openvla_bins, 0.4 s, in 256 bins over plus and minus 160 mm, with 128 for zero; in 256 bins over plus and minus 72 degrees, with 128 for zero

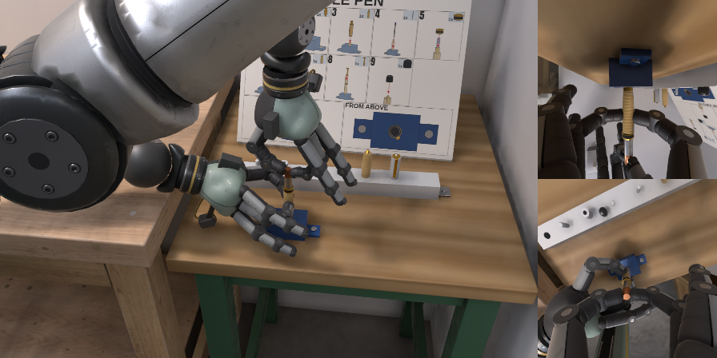R 30 -6 777, 5 78 62, 90 24 -38, 6, tips 0 -14 128, 23 89 140, 0 10 130, -23 89 140. L 38 36 809, 94 27 21, 3 -68 73, 7, tips 0 14 129, 23 -77 145, 0 -11 130, -23 -77 145. Base. Camera 1405, -4 -79 -61

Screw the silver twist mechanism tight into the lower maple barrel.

128 128 127 132 185 172 0 128 128 128 128 126 129 128 128 128 128 128 128 128 128 128 128 128 128 0 128 128 128 128 128 128 128 128 129 128 128 128 128 128 128
